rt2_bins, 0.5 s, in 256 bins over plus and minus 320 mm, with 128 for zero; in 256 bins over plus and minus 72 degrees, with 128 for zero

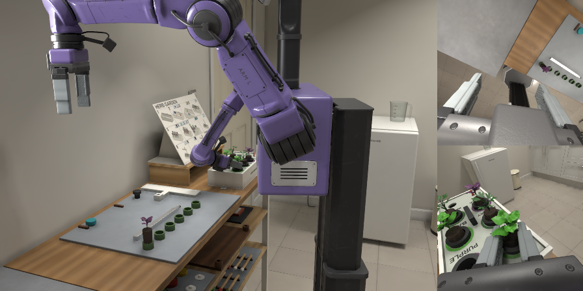R 205 -606 99, -69 -62 -37, -67 74 -1, 28. L 544 220 484, 0 0 -100, 0 -100 0, 94. Base. Camera 153 1105 613, 7 -97 -24, -100 -7 -1

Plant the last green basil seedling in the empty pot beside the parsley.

0 128 128 128 128 128 128 139 128 128 128 128 128 128 0 128 128 128
